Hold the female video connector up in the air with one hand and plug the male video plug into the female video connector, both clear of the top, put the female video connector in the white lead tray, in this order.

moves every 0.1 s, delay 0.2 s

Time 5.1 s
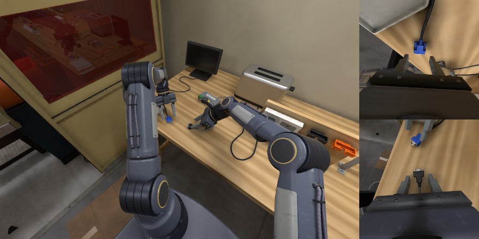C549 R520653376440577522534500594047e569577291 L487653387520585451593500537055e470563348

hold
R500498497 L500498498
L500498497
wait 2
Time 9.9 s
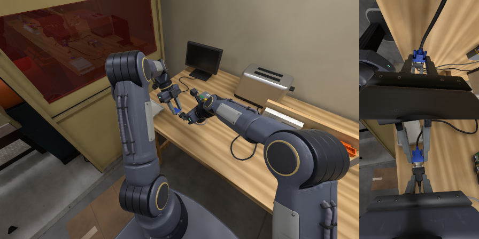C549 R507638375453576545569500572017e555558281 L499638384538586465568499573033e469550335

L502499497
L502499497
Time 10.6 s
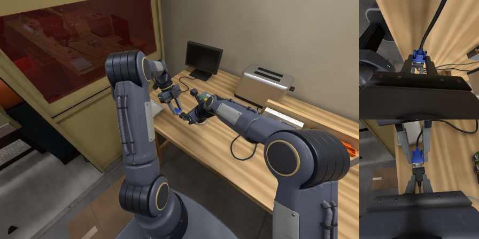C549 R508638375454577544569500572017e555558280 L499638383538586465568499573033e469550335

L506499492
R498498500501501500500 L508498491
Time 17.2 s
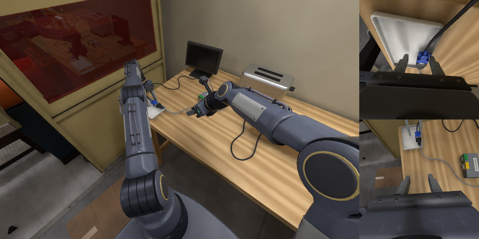C549 R514619368454577545570500572047e559547269 L460655419538588473559499581056e457592359

L503468489
L505464482
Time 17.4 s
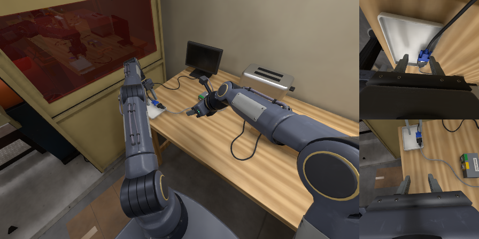C549 R515619368454577545570500572047e559547269 L460651418538588473559499581056e457589358

L506463479
L505468480
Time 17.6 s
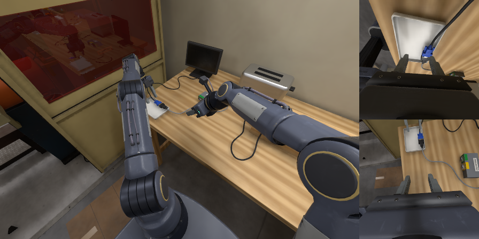C549 R515619368454577545570500572047e559547269 L460645417538589473559499581056e457585357

L503476484
L502486490
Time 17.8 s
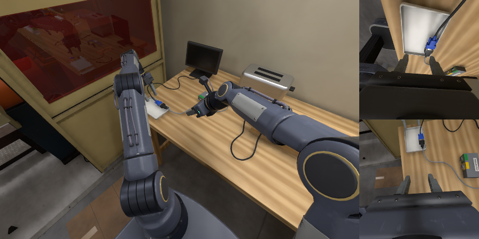C549 R514619368454577545570500572047e559547269 L461638412538589473559499581056e458576354

L501493496
hold
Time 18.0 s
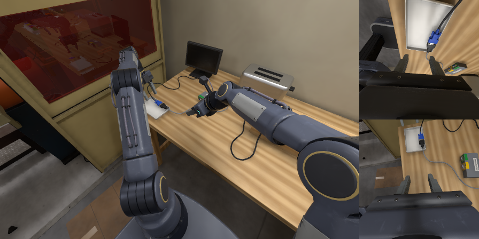C549 R514618368454577545570500572047e559547269 L462633410538589473559499581056e459569350

hold
hold
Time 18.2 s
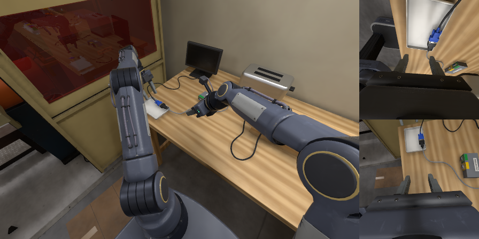C549 R514619368454577545570500572047e559547269 L462633410538589473559499581056e459569350

hold
hold
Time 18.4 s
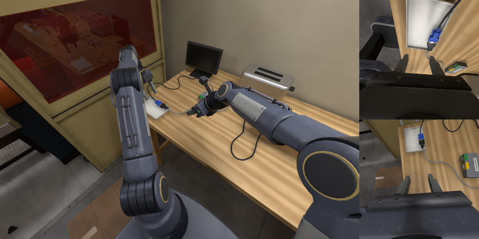C549 R514619368454577545570500572047e559547269 L462633410538588473559499581056e459569350

hold
hold
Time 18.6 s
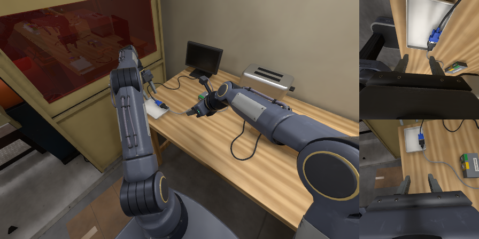C549 R514619368454577545570500572047e559547269 L462633410538588473559499581056e459569350

hold
hold
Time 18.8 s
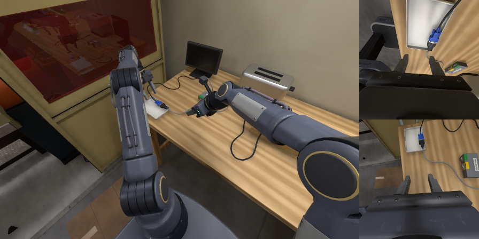C549 R514619368454577545570500572047e559547269 L462633410538588473559499581056e459569350

hold
hold
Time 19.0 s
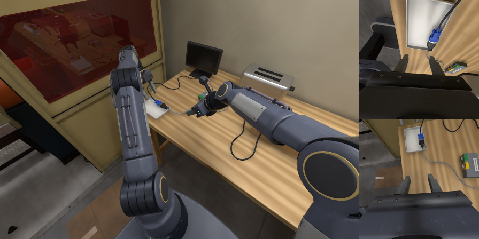C549 R514619368454577545570500572047e559547269 L462633410538588473559499581056e459569350

done
